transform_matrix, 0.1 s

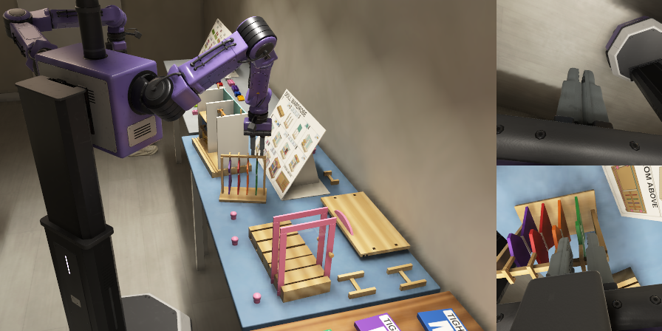R 454 -290 174, -1 -1 -100, 52 -85 0, 20. L 444 370 348, 0 0 -100, -50 -87 0, 4. Base. Camera -804 -1130 962, 72 50 -49, 58 -82 1
right matrix: 0.853 0.522 -0.009 0.454 0.521 -0.853 -0.009 -0.290 -0.012 0.003 -1.000 0.174; gripper: 0.020
left matrix: 0.868 -0.497 0.001 0.444 -0.497 -0.868 -0.001 0.370 0.001 0.001 -1.000 0.348; gripper: 0.004
base: 0.000 0.000 0.000

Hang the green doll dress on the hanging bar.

right matrix: 0.854 0.520 -0.008 0.455 0.520 -0.854 -0.008 -0.289 -0.010 0.003 -1.000 0.166
left matrix: 0.868 -0.497 0.002 0.444 -0.497 -0.868 -0.001 0.370 0.002 0.000 -1.000 0.348; gripper: 0.007
